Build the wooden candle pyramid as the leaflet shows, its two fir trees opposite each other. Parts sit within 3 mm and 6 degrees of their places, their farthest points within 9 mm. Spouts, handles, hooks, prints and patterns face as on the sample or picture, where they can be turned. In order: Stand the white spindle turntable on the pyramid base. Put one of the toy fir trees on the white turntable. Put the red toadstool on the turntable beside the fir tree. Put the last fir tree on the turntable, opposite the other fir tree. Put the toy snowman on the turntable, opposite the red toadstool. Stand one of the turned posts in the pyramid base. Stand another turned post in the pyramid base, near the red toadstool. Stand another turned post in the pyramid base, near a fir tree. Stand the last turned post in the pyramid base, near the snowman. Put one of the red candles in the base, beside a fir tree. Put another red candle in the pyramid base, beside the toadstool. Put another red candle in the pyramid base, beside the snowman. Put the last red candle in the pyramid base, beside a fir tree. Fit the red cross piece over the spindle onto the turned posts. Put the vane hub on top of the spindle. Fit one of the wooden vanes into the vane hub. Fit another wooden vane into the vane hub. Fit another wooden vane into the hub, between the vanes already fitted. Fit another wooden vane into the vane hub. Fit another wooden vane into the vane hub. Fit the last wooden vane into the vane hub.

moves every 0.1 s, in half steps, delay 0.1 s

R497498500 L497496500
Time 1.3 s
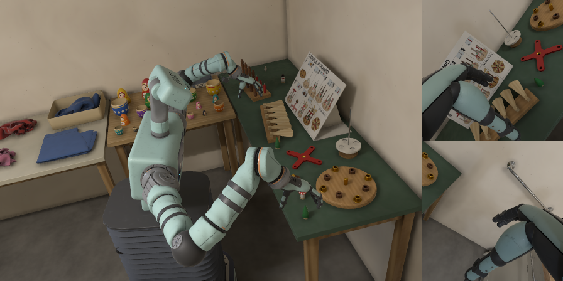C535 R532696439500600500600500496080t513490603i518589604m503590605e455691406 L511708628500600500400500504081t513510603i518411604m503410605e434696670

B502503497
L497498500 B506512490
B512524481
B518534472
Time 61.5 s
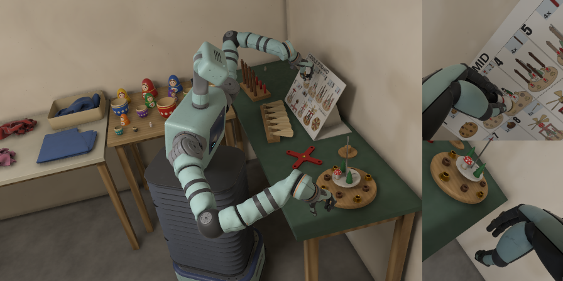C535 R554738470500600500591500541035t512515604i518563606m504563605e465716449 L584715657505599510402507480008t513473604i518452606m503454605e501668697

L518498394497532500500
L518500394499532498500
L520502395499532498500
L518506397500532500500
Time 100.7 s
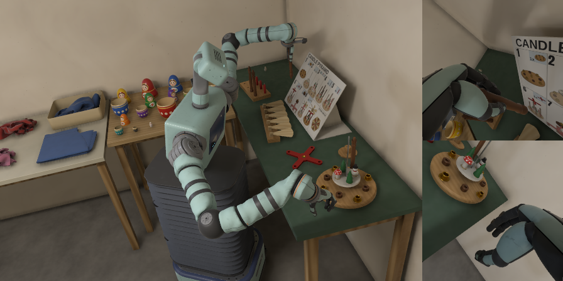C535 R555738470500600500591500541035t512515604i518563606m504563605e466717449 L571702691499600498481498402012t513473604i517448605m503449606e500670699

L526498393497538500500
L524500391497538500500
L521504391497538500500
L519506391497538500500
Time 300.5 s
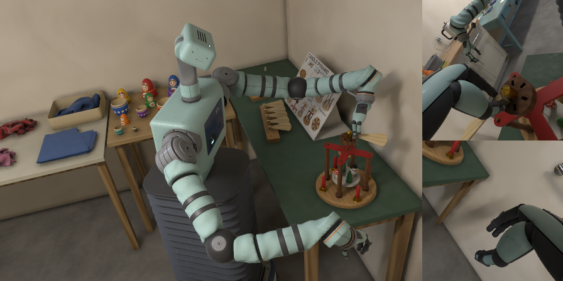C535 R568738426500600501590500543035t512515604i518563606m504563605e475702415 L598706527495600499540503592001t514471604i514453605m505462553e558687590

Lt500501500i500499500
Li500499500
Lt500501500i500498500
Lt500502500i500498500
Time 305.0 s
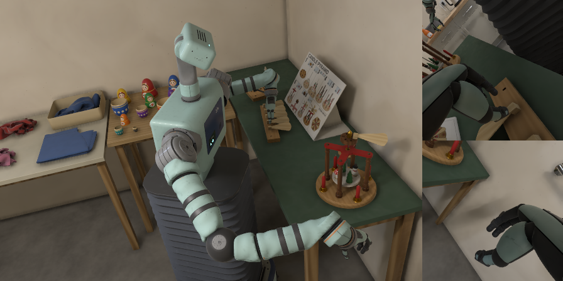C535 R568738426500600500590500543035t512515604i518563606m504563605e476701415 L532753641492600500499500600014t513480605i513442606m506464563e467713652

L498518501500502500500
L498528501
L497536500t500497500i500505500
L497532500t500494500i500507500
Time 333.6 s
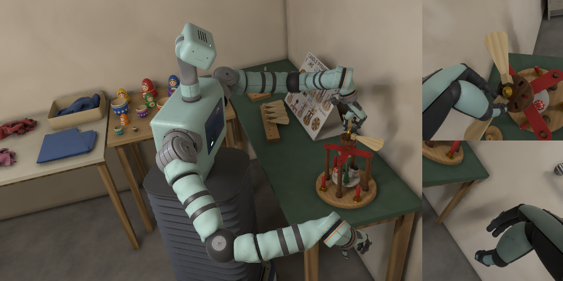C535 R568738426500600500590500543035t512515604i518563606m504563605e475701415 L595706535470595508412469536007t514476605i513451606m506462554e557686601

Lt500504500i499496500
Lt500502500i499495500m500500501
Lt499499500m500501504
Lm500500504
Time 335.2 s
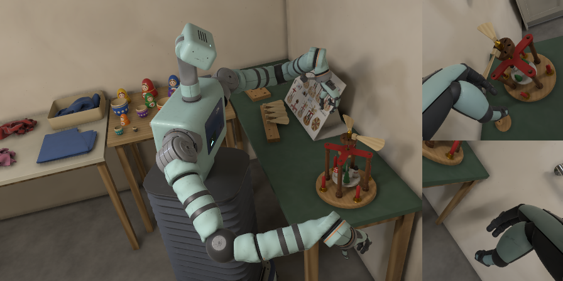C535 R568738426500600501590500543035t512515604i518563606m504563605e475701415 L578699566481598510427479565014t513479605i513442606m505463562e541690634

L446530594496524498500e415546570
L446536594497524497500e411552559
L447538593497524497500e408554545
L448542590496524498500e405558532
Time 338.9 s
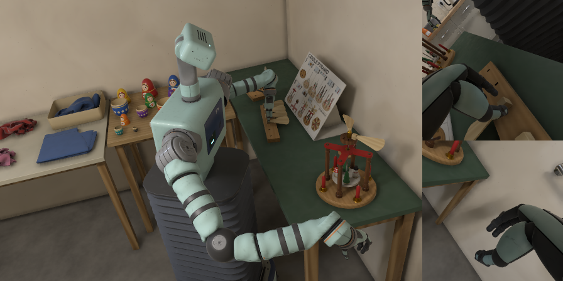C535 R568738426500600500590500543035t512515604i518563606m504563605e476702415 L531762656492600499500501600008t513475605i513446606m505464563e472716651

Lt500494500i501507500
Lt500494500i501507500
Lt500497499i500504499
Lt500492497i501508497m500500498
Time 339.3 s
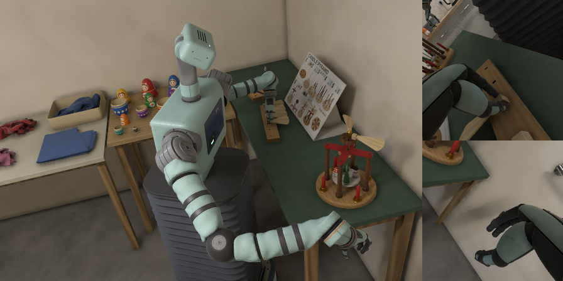C535 R568738426500600500590500543035t512515604i518563606m504563605e476702415 L531763656492600500500500600002t513472605i513450607m505464563e472716651

Lt501488495i502512495m500500497
Lt501486495i502513495
L497494500i502512495m500500497
L497490500t501487496m500500497
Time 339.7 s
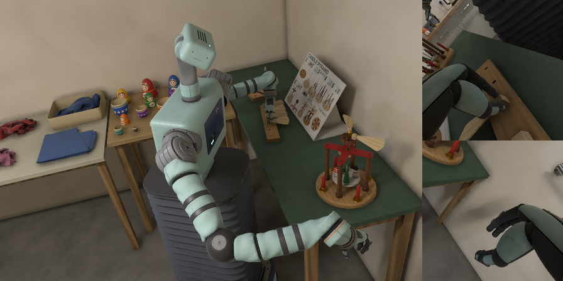C535 R568738426500600500590500543035t512515604i518563606m504563605e476702415 L531763656492600500500500600001t513471605i513452606m505464560e472716651

L497486500
L497478500
L500472497m500500497
L509468480
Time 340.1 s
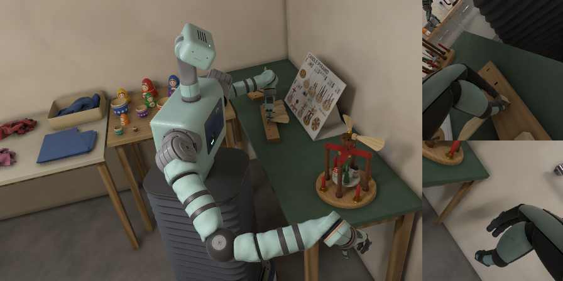C535 R568738426500600500590500543035t512515604i518563606m504563605e476702415 L531759656492600500500500600001t513471605i513452605m505464557e471713653

L518462459500498500500e504496502
L527452439500496500500m500500498
L535444424499496498500
L539442416499496498500
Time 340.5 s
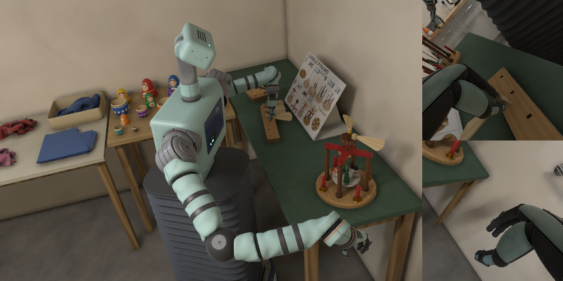C535 R568738426500600500590500543035t512515604i518563606m504563605e476701415 L536752648492600500499500600001t513471605i513452605m505463555e472712654

L541438414497494500500m500499499
L540436417e545490507
L540436417499496498500
L540436417499496498500
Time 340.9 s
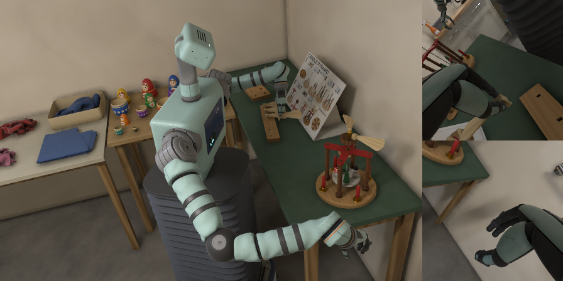C535 R568738426500600500590500543035t512515604i518563606m504563605e476701415 L546737627492600500495500600001t513471605i513452605m505463553e482709656

L540434417497496500500
L542432419497496500500
L542432419499496498500e579476494
L542432419499496498500
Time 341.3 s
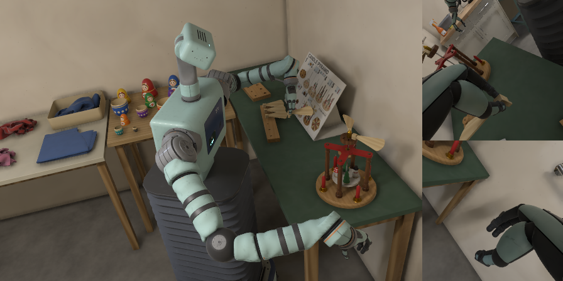C535 R568738426500600500590500543035t512515604i518563606m504563605e475701415 L555724609492600500493500600002t513471605i513452605m505462553e498702657

L540432420
L541432421497496497500
L541430421497494497500
L540430420e587464464
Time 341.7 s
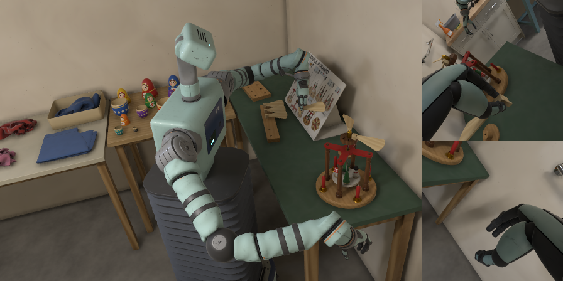C535 R568738426500600500590500543035t512515604i518563606m504563605e475701415 L564711594493600499491500600002t513471605i513452605m505462553e512696655

L543430420497496500500
L543432420497496500500
L543432420497496497500
L543432417497496497500
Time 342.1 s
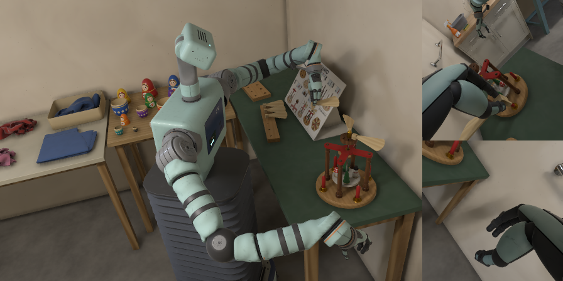C535 R568738426500600500590500543035t512515604i518563606m504563605e475701415 L574695574492600499487500599002t513471605i513452605m505462553e535684643

L543432417499494498500e574468426
L543436417499494498500e569472417
L545438416497496497500
L545442413497494497500
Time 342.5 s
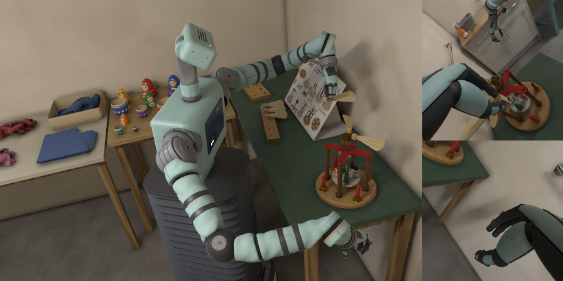C535 R568738426500600500590500543035t512515604i518563606m504563605e475701415 L584682556493600498484501599002t513471605i513452605m505462553e550676626

L546448412497494497500
L543460415497494497500
L538474424
L528490443500496497500
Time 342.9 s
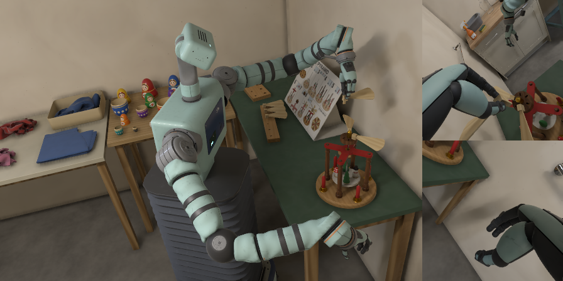C535 R568738426500600500590500543035t512515604i518563606m504563605e475701415 L594673537493600497481502598002t513471605i513452605m505462553e558669607

L519506463
L509520482
L500532497
L497556503t502487496
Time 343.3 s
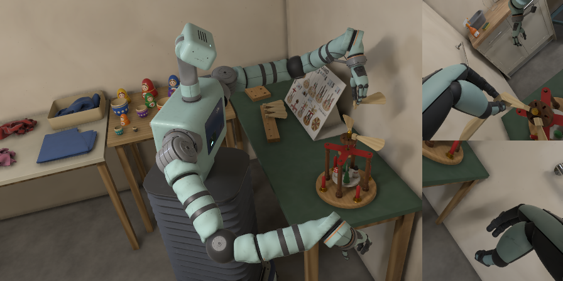C535 R568738426500600501590500543035t512515604i518563606m504563605e475701415 L598675530494600497479501598002t513471605i513452605m505462553e559670602

L498578504499500498500e492562506
L500586503e490568503
L498582501
L497562500
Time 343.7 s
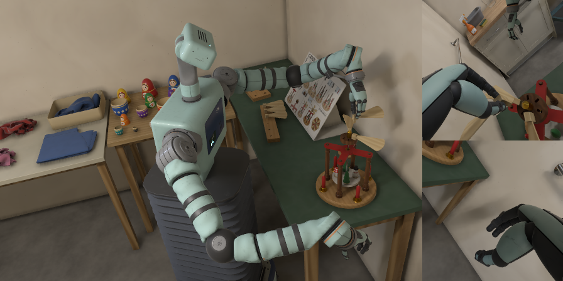C535 R568738426500600500590500543035t512515604i518563606m504563605e475702415 L598693530494600497479502598001t513471605i513452605m505462553e556685605

L496538501
L497518503
hold
hold
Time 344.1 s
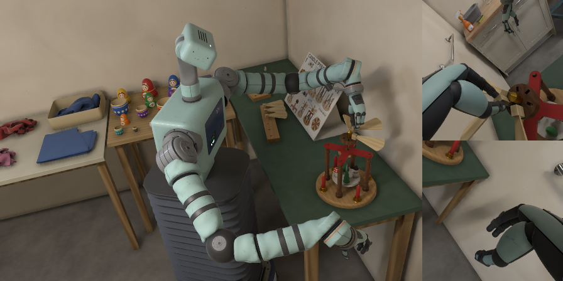C535 R568738426500600500590500543035t512515604i518563606m504563605e475701415 L598701531495600497479502598001t513471605i513452605m505462553e555688606

hold
L501500502497496500500
L505502503494494499500
L504504505496494501500
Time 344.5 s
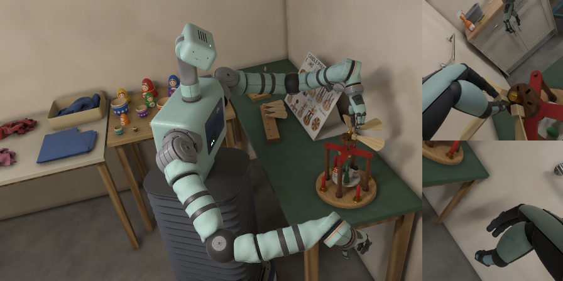C535 R568738426500600501590500543035t512515604i518563606m504563605e475701415 L599701531495600495477504597001t513471605i513452605m505462553e555690606

L500502503
L496504501
L496506501
L498504501
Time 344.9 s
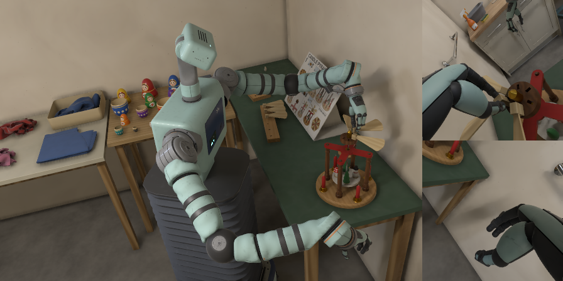C535 R568738426500600500590500543035t512515604i518563606m504563605e475701415 L599703531494600494475505597001t513471605i513452605m505462553e554691606

hold
hold
L493504501502500493500
L489510499503500487500
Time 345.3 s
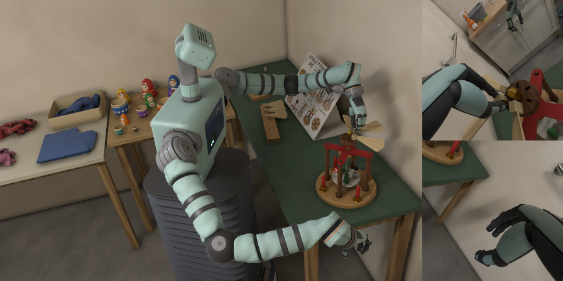C535 R568738426500600500590500543035t512515604i518563606m504563605e475701415 L599703531496600494476505597001t513471605i513452605m505462553e554691607

L490512500
L494514502
L497518503
L498518501500500500500
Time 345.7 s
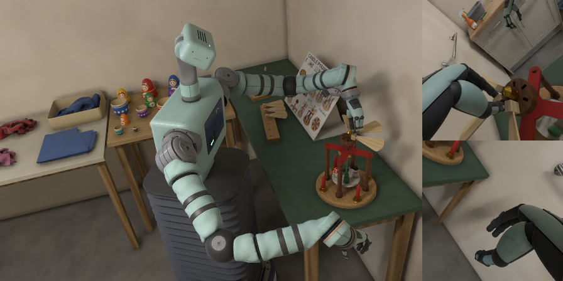C535 R568738426500600500590500543035t512515604i518563606m504563605e475701415 L598706531500600495476505597001t512471605i513452605m505462553e553693608

hold
L498508501
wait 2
L500502500
L500496500t502490497i501508497
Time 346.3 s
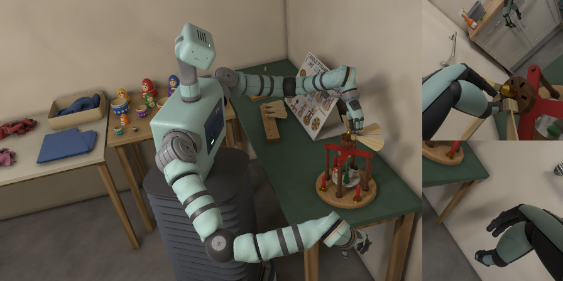C535 R568738426500600500590500543035t512515604i518563606m504563605e475702415 L598706531500600495476505597001t512471605i513452605m505462553e553694608

Lt501497499i501503499
Lt500501500i500499500
Lt500501500i500499500
Lt500502500i500498500
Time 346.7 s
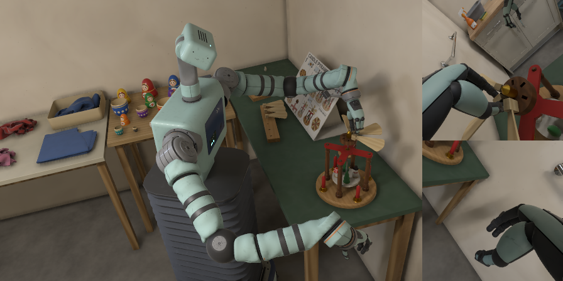C535 R568738426500600500590500543035t512515604i518563606m504563605e475701415 L598706530500600495476505597003t512472605i513450605m505462553e553693608

Lt500503500i500498500
Lt500504500i499496500
Lt500504500i499496500
Lt500504500i499496500
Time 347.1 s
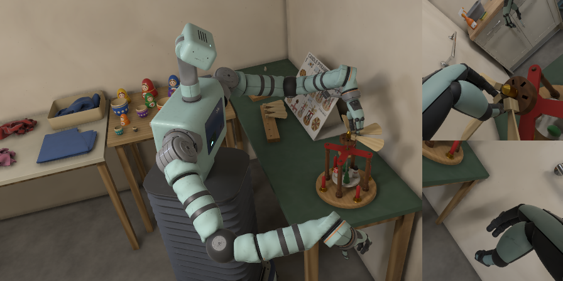C535 R568738426500600500590500543035t512515604i518563606m504563605e475701415 L598706531500600495476505597008t512475605i513448605m505462553e553693608

hold
L496494501
L496480501
L498466504t501505500i500495500m500500502
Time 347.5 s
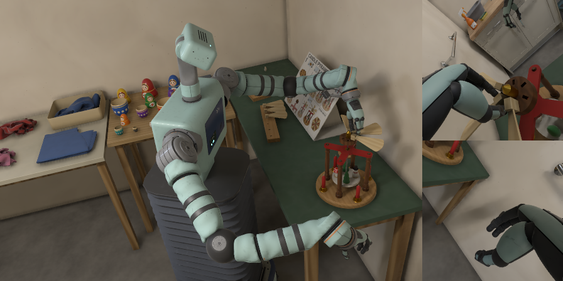C535 R568738426500600500590500543035t512515604i518563606m504563605e475701415 L598705531500600495476505597011t512477604i513445605m505462553e553692608

L502466514500494500500t501503500m500501504
L503472529500486500500i500497500m500501503
L507476552502472499500m500501506
L509482573502458499500t500499500m500500505e480494558
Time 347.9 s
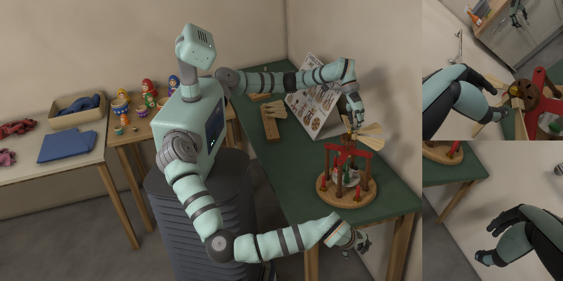C535 R568738426500600501590500543035t512515604i518563606m504563605e475701415 L599699537501600495465505593015t513480604i513441605m505464557e553688613

L508488587502450499500m500500502e474494566
L506490591502446499500i500501500m500500502e469488570
L502494597502444499500m500500502e464482572
L501498601503444500500e458478571
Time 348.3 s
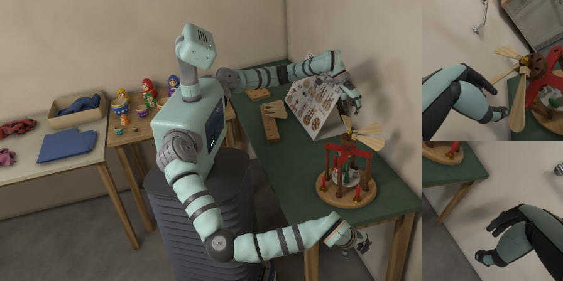C535 R568738426500600500590500543035t512515604i518563606m504563605e475702415 L601697554503600496435505576014t513479604i513441605m505464561e548687625

L498502603503444500500e454476570
L493506604503444500500e450474565
L486510605503446500500e444468564
L480512605503446500500e442464559
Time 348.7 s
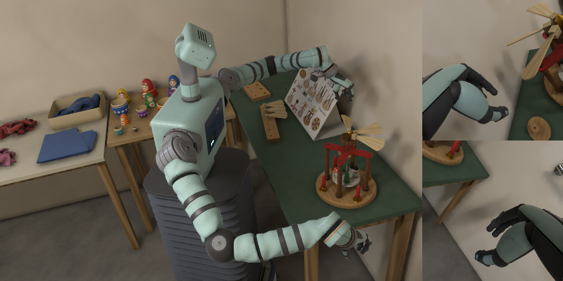C535 R568738426500600500590500543035t512515604i518563606m504563605e475701415 L600699580504600500407504537014t513479604i513442605m505464562e534680645

L476518603504446502500e443464550
L472520601503446503500
L465526599501448502500
Re506500501 L460528599503448500500e437446534
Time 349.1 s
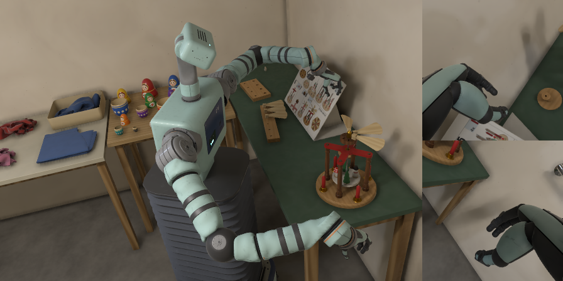C535 R568738426500600501590500543035t512515604i518563606m504563605e475701415 L594704602503600502400503497014t513479604i513442605m505464562e519669656

L456530594504448502500e442456527
L451532588503448503500e448482522
Re504498502 L444536586503450503500e448512522
L439540587503450503500e446532519
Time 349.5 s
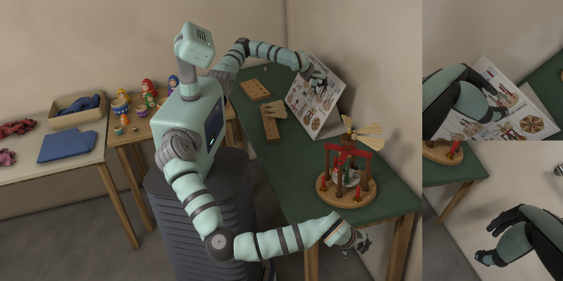C535 R568738426500600501590500543035t512515604i518563606m504563605e475701415 L584712622501600504408502460014t513479604i513442605m505464562e506666662

Re503502497 L437540584501448502500e446536519
L434540581501448502500e446532516
L432542577503450503500e448526512
L429544574501450504500
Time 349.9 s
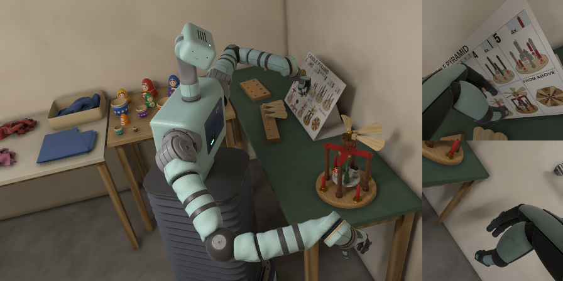C535 R568738426500600500590500543035t512515604i518563606m504563605e475701415 L570721639498600504430502429014t513479604i513442605m505464562e493673665

L425546570501450504500
L424546568501448504500
L424548565501448504500
L422552562500448503500
